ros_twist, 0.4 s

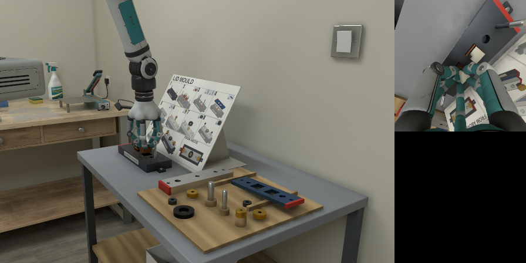R 551 -74 67, 5 3 -100, 73 -68 1, 24, tips 0 -19 146, 21 -5 146, 12 17 146, -12 17 146, -19 -5 145. Base. Camera -347 -787 413, 84 48 -26, 50 -87 1

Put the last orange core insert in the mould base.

twist: {linear: {x: 0.002, y: -0.004, z: -0.001}, angular: {x: 0.00, y: 0.00, z: 0.00}}
gripper: {position: 0.009}
thumb: {thumb_x: 0.000, thumb_y: 0.000, thumb_z: 0.000}
index: {index_x: 0.000, index_y: 0.000, index_z: 0.000}
middle: {middle_x: 0.000, middle_y: 0.000, middle_z: 0.000}
ring: {ring_x: 0.000, ring_y: 0.000, ring_z: 0.000}
little: {little_x: 0.000, little_y: 0.000, little_z: 0.000}
cmd_vel: {linear: {x: 0.000, y: 0.000}, angular: {z: 0.000}}
